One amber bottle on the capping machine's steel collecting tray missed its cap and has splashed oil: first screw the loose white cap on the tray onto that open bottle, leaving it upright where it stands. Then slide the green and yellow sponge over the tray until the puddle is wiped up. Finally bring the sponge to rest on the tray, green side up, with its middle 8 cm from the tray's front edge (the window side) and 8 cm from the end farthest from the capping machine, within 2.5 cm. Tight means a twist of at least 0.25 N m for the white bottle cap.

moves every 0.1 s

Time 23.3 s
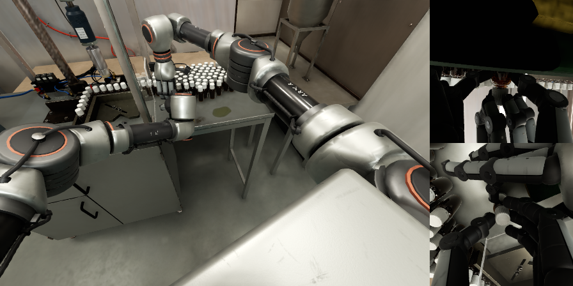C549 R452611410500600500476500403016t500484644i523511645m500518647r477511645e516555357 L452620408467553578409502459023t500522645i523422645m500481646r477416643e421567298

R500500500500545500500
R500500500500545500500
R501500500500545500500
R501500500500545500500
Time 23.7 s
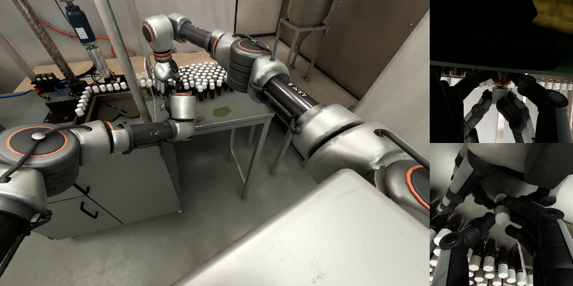C549 R452611410500600500419500441016t500484644i523511645m500518647r477511645e516555358 L453620408467553578409502459023t500522645i523422645m500481646r477416643e421567298

R501500500500545500500
R500500499500545500500
R500500499500545500500
R500500499500543500500
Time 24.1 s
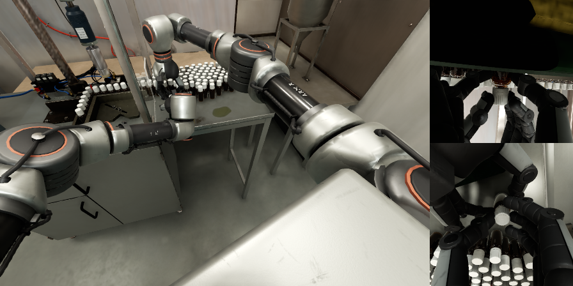C549 R452611410500600500400500506016t500484645i523511645m500518647r477511645e517555358 L453620408467553578409502459023t500522645i523422645m500481646r477416643e421567298

R500500499500536500500
R500500500500527500500
R500500500500515500500t500504499i500501500m500491497
Rt500502500i500502501m500493498r500501501
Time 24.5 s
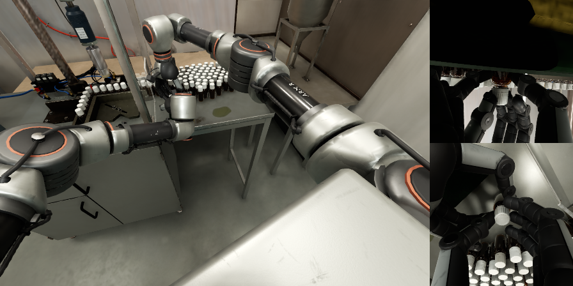C549 R452611410500600500408500539016t500483645i523512645m500518647r477511645e517555358 L452620408467553578409502459023t500522645i523422645m500481646r477416643e421567298

Rr500502501
Rm500494499
Rt500502499m500496499 Lt500488496i500499499m500516494r500494496
Rt500501500m500499500r500499500 Lt500479491i500496498m500530485r500493495
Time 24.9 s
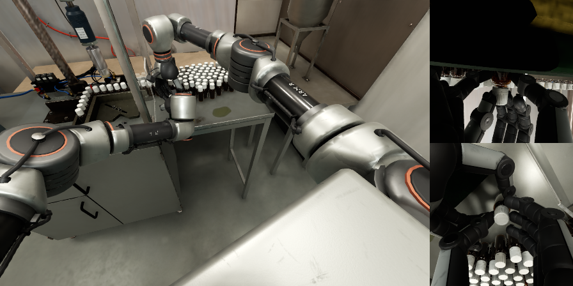C549 R452611410500600500408500539017t500482645i523513646m500518647r477513646e517555358 L452620408466553578409502459023t500521644i523421645m500481646r477415643e421567298

Rt500499500m500501500r500500499 Lt500469484i500497498m500543473
Ri500501500m500501500r500501500 Lt500469484i500499500m500544473r500495497
Rt500498500i500502500m500502500r500502500 Li500502501m500543473r500496497
Rt500497500i500503500m500503500r500503501 Lr500497498
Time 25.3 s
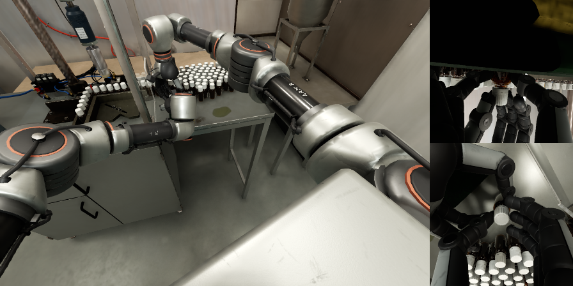C549 R452611410500600500408500538021t500481646i523514646m500520647r477514646e517555358 L452620408466553578409502459021t500520644i523420644m500482645r477412641e421567298

Rt500494500i500507500m500506500r500507501 Li500502501
Rt500491499i500511500m500508499r500511500 Li500502501r500503501
Rm500505499r500510500
Rr500507500
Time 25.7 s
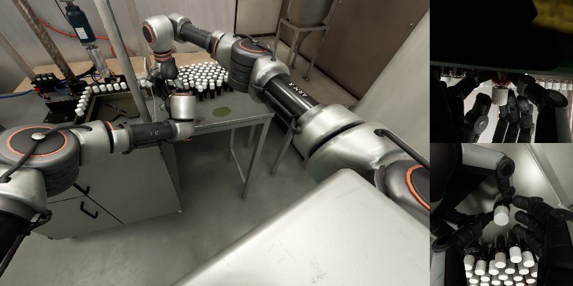C549 R452611409500600500408500538035t500473645i523524646m500526646r477524646e517555358 L452620408466553578409502459021t500520644i523422645m500482645r477415641e421567298

Rt500498500i500503500 Lr500506503
hold
Lr500506503
R500499500
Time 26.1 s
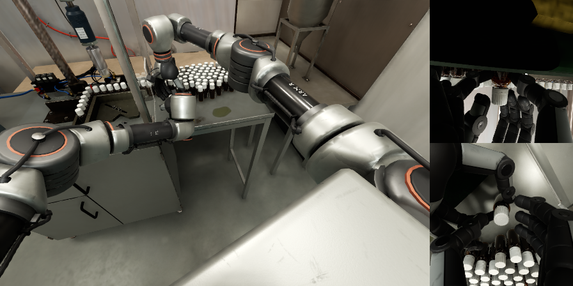C549 R452611409500600500408500538037t500472645i523526646m500527646r477526646e517555358 L452620408466553578409502459021t500520644i523422645m500482645r477420644e421567298

hold
R500499500500498500500
R500499500500494500500
R500499500500481500500
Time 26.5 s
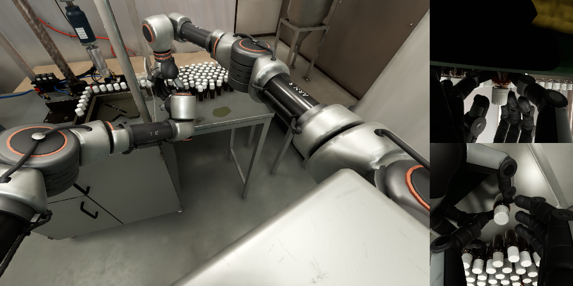C549 R452610410500600500406500534037t500472645i523526646m500527646r477526646e517555358 L452620408466553578409502459021t500520644i523422645m500482645r477421645e421567298

R500499500500467500500
R500499501500458500500
R500499501500453500500
R499500500500450500500
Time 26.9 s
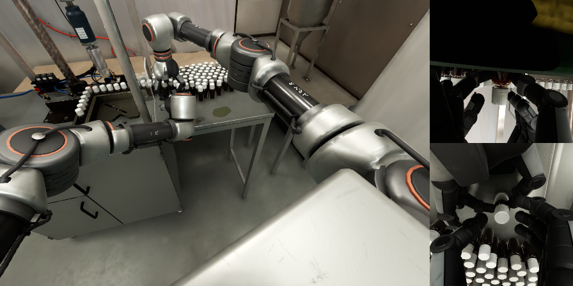C549 R452610410500600500406500465037t500472645i523526646m500527646r477526646e517555358 L452620408466553578409502459021t500520644i523422645m500482645r477421645e421567298

R499500501500450500500
R500500501500451500500
R500500501501453500500
R500500501501452500500
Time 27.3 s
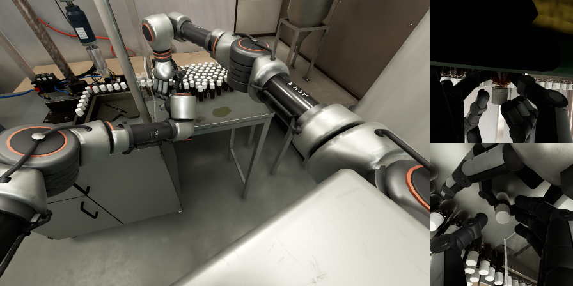C549 R452610410500600500455500411037t500472645i523526646m500527646r477526646e516555358 L452620408466553578409502459021t500520644i523422645m500482645r477421645e421567298

R499500500500451500500
R499500500500450500500
R499500500500450500500
R500500500500452500500
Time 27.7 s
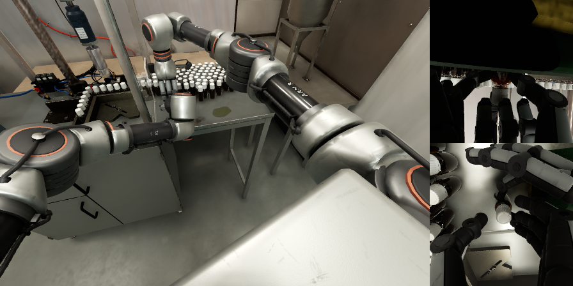C549 R451610410500600500529500404037t500472645i523526646m500527646r477526646e516555357 L452620408466553578409502459021t500520644i523422645m500482645r477421645e421567298

R500500499500453500500
R500500499501452500500
R500500500501450500500
R500500500500450499500
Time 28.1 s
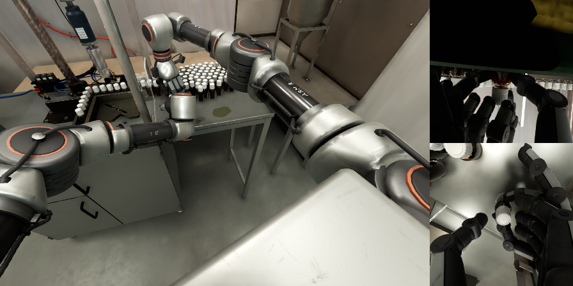C549 R451610410500600500587500450037t500472645i523526646m500527646r477526646e516555357 L452620408466553578409502459021t500520644i523422645m500482645r477421645e421567298

R500500499500450499500
R500500499500451500500
R500499499500453500500
R501500499500453500500
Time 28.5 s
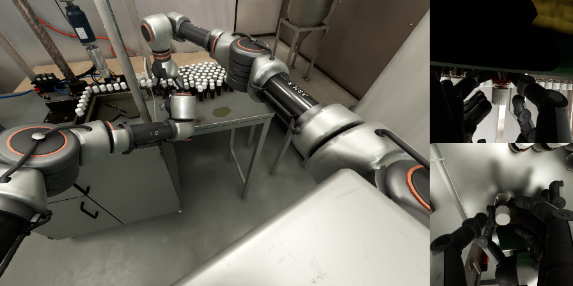C549 R451610409500600500598500522037t500472645i523526646m500527646r477526646e516555357 L452620408466553578409502459021t500520644i523422645m500482645r477421645e421567298

R501500498500451500500
R502501497500452500500
R503501497500455500500
R504501498500462500500
